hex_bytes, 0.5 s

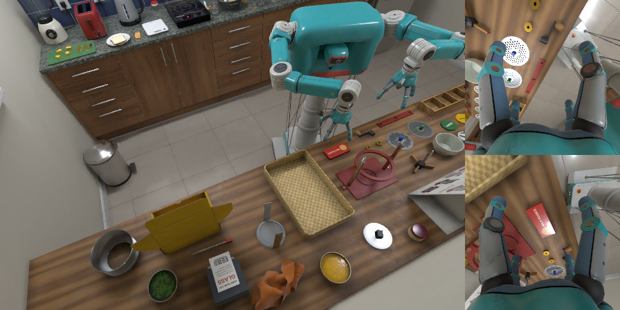R 401 849 759, 0 100 0, 73 0 68, 126, tips 0 -73 123, 72 0 123, 0 72 123, -72 0 123. L 671 770 878, 0 100 0, -100 0 -5, 126, tips 0 73 123, 73 0 123, 0 -73 123, -73 0 123. Base. Camera 1870, -5 80 60, 100 6 0

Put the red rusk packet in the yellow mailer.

6B393395A80780137E000800800800800800800800800800800800800800800800800800800000800800800800800800800800800800800800800800800
